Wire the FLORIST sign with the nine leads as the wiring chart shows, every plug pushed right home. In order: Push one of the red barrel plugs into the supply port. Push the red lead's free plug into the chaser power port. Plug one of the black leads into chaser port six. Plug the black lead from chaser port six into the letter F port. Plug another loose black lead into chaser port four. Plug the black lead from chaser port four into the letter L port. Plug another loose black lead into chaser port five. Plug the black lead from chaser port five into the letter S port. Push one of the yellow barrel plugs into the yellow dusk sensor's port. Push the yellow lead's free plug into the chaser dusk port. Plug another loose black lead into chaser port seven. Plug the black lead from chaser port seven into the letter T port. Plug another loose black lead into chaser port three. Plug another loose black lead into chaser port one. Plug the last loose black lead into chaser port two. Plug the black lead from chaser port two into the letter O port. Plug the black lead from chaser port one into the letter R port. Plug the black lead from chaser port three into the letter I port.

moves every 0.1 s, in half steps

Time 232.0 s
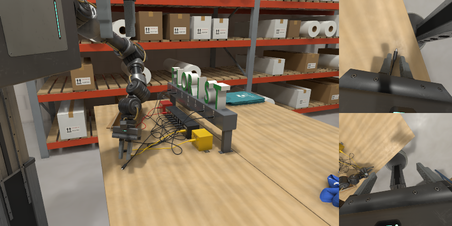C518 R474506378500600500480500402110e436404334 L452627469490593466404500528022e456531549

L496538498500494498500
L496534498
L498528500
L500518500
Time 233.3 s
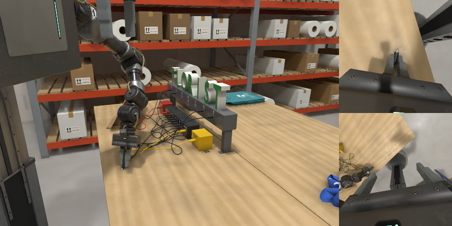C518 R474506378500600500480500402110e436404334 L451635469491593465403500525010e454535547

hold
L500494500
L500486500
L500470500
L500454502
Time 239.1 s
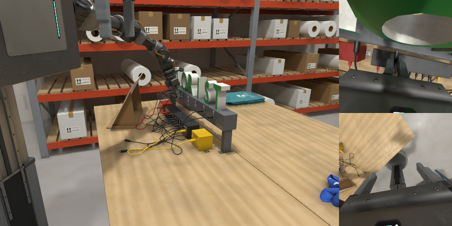C518 R474506378500600500480500402110e436404334 L511598609534593512532500405010e448500563

L526500506
L528500506
L527500508
R504502500 L524500506
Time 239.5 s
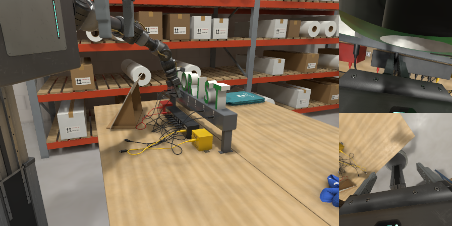C518 R474506378500600500481500402110e436404334 L513598610532594511532500405010e451502562

hold
hold
hold
L514502503
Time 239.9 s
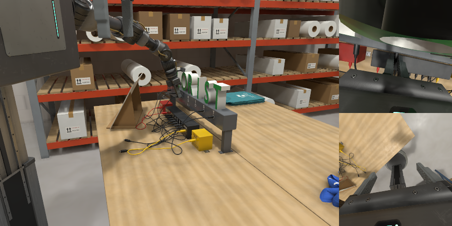C518 R473506378500600500481500402110e436404334 L513598610532594511532500405010e452502562

L508502501502500494512
L506502499
hold
L502502502
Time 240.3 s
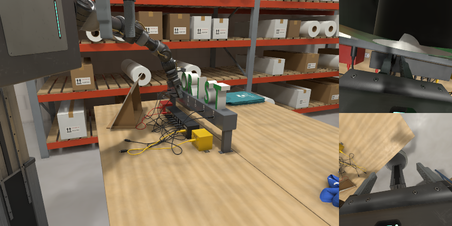C518 R475506378500600500480500402110e436404334 L514598609534593512532500405022e450501562

R500500500
R498498500
L496496502
hold
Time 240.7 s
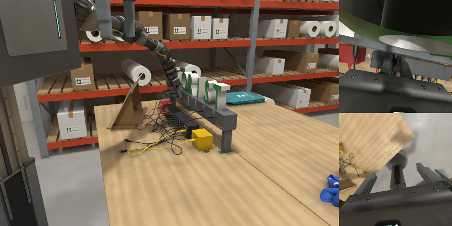C518 R474506378500600500480500402110e436404334 L513598610534593512532501405022e450501563

L500500498
hold
hold
hold
L498492500
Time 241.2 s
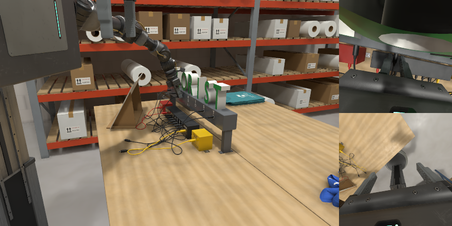C518 R475506378500600500480500402110e436404334 L513598610534593512532501405022e449501563

L496486498
L488472495
L479460490
L463446483500506502500
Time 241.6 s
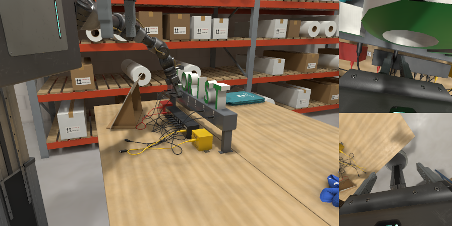C518 R475506378500600500480500402110e436404334 L511593609534593512532501405022e445496565

L450444470501512506500
L438452453505526510500
L433466436509540515500
L431482418512558519500e441460511
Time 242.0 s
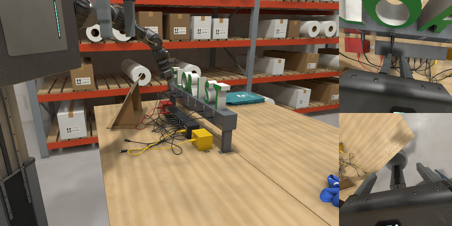C518 R474506378500600500480500402110e436404334 L500584601530595511517506402022e432484569

L430494406514570523500e451468506
L430500400512580525500
L428502400510582525500
L430502400508584525500
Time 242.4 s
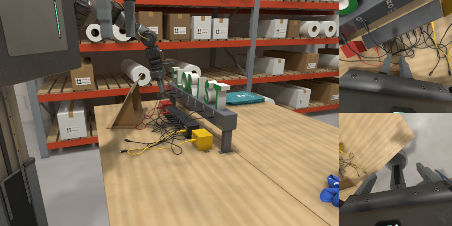C518 R474506378500600500480500402110e436404334 L486583582520598507465514407022e424477570

L436500400506584525500
L444500403502584524500
L452500406500584522500
L459502408496582520500
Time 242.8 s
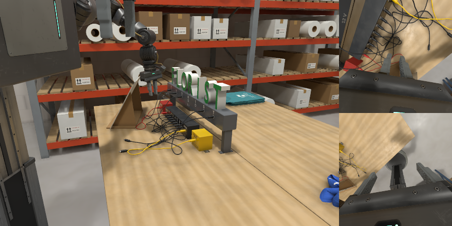C518 R474506378500600500480500402110e436404334 L475583563507600503420507441022e423475570

L463502411494584520500
L467504411492584519500
L465510411491582517500
L463524413489580517500
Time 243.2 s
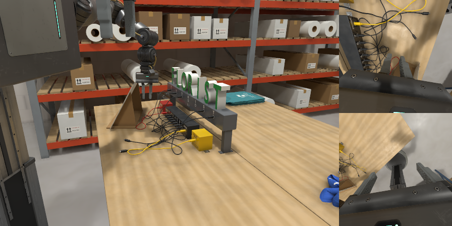C518 R474506378500600500480500402110e436404334 L468584545495600498400495494022e429478569

L459538412487580517500
L455556410483580515500
L453570412481578512500
L449580412479578512500
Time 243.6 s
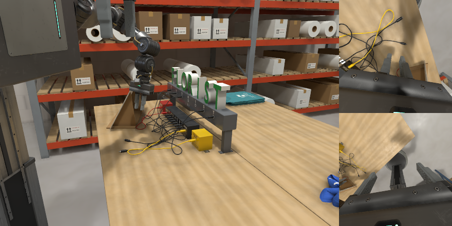C518 R474506378500600500480500402110e436404334 L460594528482598494413487548022e439490568

L451584412477576512500
L451584414475572510500
L453582416475566508500e551588462
L460576430477556506500
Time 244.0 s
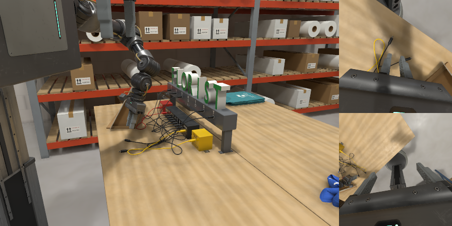C518 R475506378500600500480500402110e436404334 L451609513472596490444492582022e450508561

L470564447484542505500
L481550468490526503500
L489534483494512501500
L497516494
